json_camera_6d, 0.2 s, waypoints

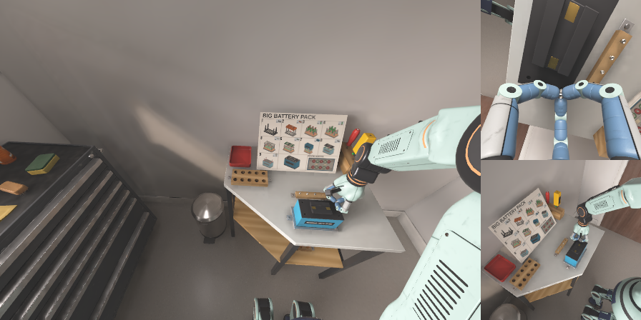R 373 168 633, 0 69 72, 21 -71 68, 6, tips 0 -11 132, 9 5 132, -10 5 132. Base. Camera 682, 0 -69 -72
{"arm": {"position": [0.373, 0.168, 0.633], "rotation": [-0.978, -0.153, 0.142, 0.209, -0.707, 0.676], "gripper": 0.006, "thumb": [0.000, -0.011, 0.132], "index": [0.009, 0.005, 0.132], "middle": [-0.010, 0.005, 0.132]}, "base": [0.000, 0.000, 0.000]}

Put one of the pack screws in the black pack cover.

{"arm": {"position": [0.373, 0.171, 0.637], "rotation": [-0.978, -0.153, 0.142, 0.209, -0.707, 0.676], "gripper": 0.003, "thumb": [0.000, -0.010, 0.132], "index": [0.007, 0.005, 0.131], "middle": [-0.008, 0.005, 0.131]}, "base": [0.000, 0.001, 0.000]}
